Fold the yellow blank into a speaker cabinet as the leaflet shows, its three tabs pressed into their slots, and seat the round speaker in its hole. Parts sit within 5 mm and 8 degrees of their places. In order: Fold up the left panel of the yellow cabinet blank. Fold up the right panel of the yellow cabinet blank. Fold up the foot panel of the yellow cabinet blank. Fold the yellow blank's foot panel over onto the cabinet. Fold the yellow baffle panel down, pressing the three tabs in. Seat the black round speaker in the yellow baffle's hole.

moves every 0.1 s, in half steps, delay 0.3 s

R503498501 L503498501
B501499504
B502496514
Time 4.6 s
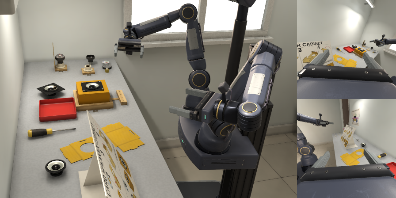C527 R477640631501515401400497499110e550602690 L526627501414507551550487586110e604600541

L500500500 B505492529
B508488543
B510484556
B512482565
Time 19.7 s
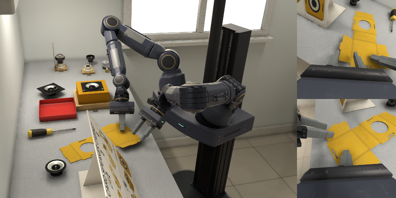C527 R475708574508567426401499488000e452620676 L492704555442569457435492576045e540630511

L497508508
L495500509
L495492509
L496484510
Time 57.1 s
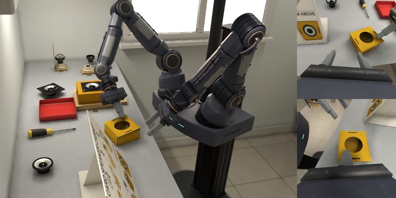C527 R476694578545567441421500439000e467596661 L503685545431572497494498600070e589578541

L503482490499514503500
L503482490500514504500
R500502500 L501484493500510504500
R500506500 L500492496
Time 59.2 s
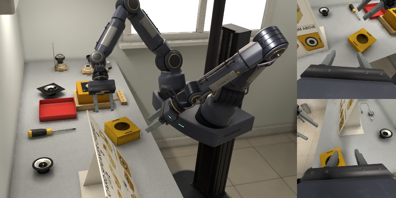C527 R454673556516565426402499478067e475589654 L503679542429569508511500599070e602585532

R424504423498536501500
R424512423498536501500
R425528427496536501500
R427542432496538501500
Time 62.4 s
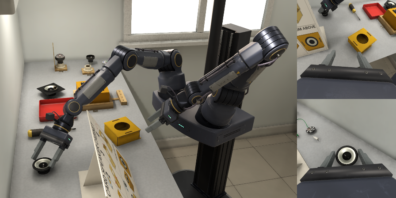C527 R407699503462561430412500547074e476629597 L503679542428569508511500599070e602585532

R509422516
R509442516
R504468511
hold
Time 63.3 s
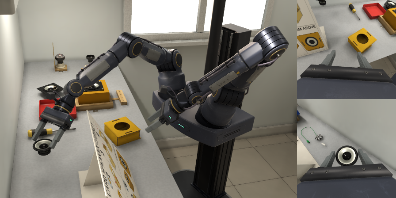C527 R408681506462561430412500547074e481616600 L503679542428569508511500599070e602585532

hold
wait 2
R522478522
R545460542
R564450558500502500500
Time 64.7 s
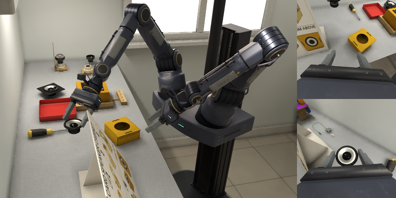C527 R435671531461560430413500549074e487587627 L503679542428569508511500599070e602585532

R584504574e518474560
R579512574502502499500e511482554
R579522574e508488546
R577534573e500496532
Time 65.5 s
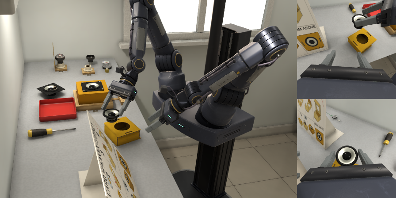C527 R468677561461561431413500550074e490579649 L503679542428569508511500599070e602585532

hold
R503500503
hold
R501504502
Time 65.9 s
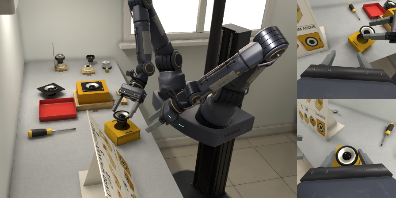C527 R475682567460561431414500550074e489580647 L503679542428569508511500599070e602585532

R499524496
R496544491
R497548493
R500542500
R501530504
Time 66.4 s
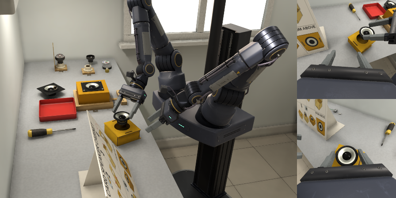C527 R474686566460561432414500550074e485584642 L503679542428569508511500599070e602585532

R501522504500500500512
R501510502
hold
R501500502
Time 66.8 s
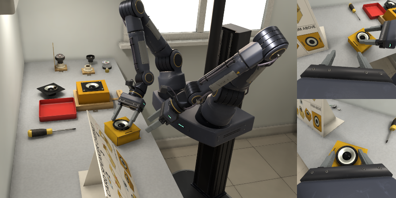C527 R474694566460561431414500550074e479589636 L503679542428569508511500599070e602585532

hold
hold
hold
hold
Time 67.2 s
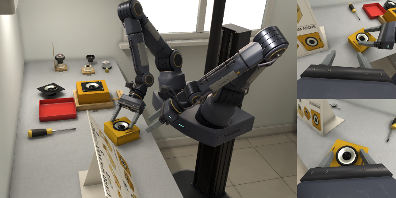C527 R474695565460561432414500550086e479590636 L503679542428569508511500599070e602585532

R501474504
R506448509500500500514
R515428526
R526424543
R533424556
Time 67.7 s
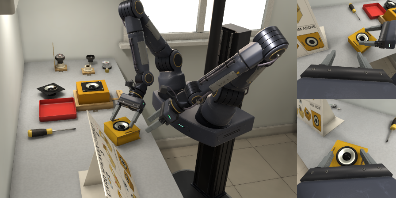C527 R474690566460561432414500551086e482586640 L503679542428569508511500599070e602585532

R535430559
R531438555
R523450542
R514472524
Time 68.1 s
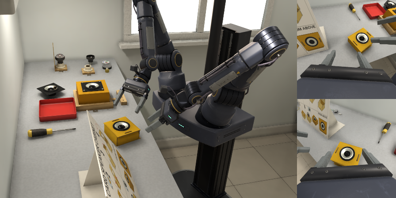C527 R480675576460561432414500550100e498576661 L503679542428569508511500599070e602585532

hold
hold
R500498500
hold
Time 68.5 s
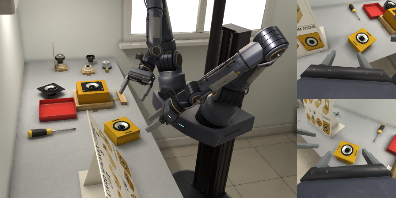C527 R483669582460561431414500550100e506575674 L503679542428569508511500599070e602585532

R503498501
hold
hold
hold
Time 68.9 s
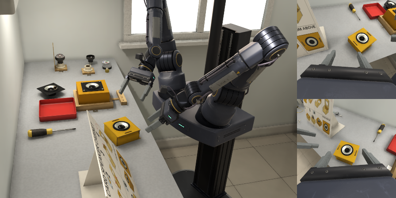C527 R483669582460561432414500550100e506574674 L503679542428569508511500599070e602585532

hold
hold
hold
hold
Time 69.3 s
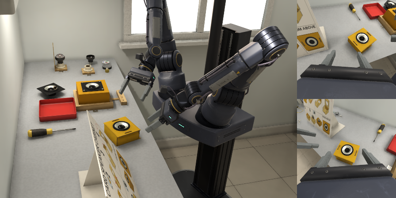C527 R483669582460561432414500550100e506574674 L503679542428569508511500599070e602585532

hold
hold
hold
hold
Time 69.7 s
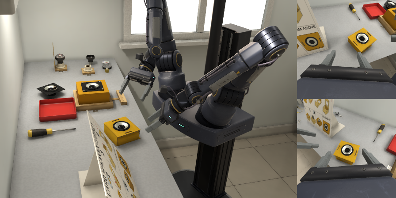C527 R483669582460561432414500550100e506574674 L503679542428569508511500599070e602585532

done
